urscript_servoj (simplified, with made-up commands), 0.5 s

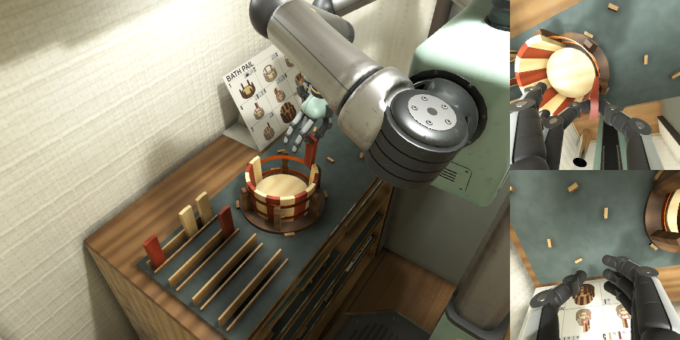R joints 98 39 -118 91 -66 6 53, 562 -262 199, 0 0 -100, 3 100 0, 24, tips 0 -22 145, 23 20 146, 0 20 146, -23 20 146. L joints 105 -12 -120 91 -65 14 -98, 445 -75 220, 4 13 -99, -34 -93 -14, 5, tips 0 12 145, 23 -78 145, 0 -11 146, -23 -78 145. Torso joints 930. Base. Camera -62 683 951, 51 -52 -68, -74 -67 -5
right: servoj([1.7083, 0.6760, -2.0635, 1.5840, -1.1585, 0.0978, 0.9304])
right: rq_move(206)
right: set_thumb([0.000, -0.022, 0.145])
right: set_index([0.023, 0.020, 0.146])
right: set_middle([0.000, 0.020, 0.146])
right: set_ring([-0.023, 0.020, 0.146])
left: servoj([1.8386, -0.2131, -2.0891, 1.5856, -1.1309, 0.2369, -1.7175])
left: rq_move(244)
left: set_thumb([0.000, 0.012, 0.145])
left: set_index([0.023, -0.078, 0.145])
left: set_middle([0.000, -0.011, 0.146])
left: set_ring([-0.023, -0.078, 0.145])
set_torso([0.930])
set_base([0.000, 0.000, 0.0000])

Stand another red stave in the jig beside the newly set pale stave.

right: servoj([1.7014, 0.6741, -2.0653, 1.5806, -1.1524, 0.0938, 0.9295])
left: servoj([1.6804, -0.2274, -2.1426, 1.4970, -1.1162, 0.1206, -1.7683])
left: rq_move(255)
left: set_thumb([0.000, -0.001, 0.139])
left: set_index([0.023, -0.077, 0.146])
left: set_middle([0.000, 0.009, 0.137])
left: set_ring([-0.023, -0.078, 0.146])
set_torso([0.933])
